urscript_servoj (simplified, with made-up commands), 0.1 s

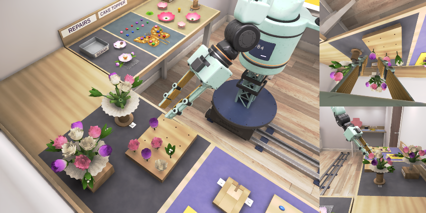R joints -4 40 118 51 -29 -24, 911 -65 136, 63 -33 -70, 46 89 0, 42. Torso joints 150. Camera 1332 248 778, -49 -41 -77, -64 77 -1
servoj([-0.0690, 0.7031, 2.0608, 0.8865, -0.4993, -0.4150])
rq_move(194)
set_torso([0.150])

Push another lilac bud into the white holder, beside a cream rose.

servoj([-0.0641, 0.7106, 2.0540, 0.8742, -0.4963, -0.4066])
